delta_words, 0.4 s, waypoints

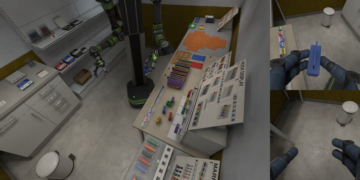R -425 770 835, -15 77 -63, -98 -1 22, 64, tips 0 -41 145, 12 40 146, -12 40 146. L 19 716 810, -56 70 -44, -62 0 79, 14, tips 0 15 145, 12 -16 147, -12 -17 146. Base. Camera 996, -9 77 63, 99 12 0

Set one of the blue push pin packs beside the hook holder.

R left 4 down 2 near 3 tipaway 0 open 1t500500500i500500500m500500500 L left 4 down 1 near 3 tipaway 0 close 14t500486494i500513495m500513495 B560439603
